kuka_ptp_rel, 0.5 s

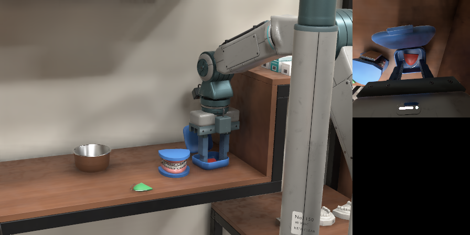R joints -49 28 5 85 -2 68 1, 393 433 16, -1 -1 -100, 80 -60 0, 44. Torso joints 109. Camera -761 47 455, 89 37 -27, 39 -92 1

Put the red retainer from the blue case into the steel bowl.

PTP_REL {A1 -0.03, A2 0.06, A3 -0.01, A4 -0.01, A5 -0.03, A6 -0.04, A7 0.02}
GRIP(28.1)
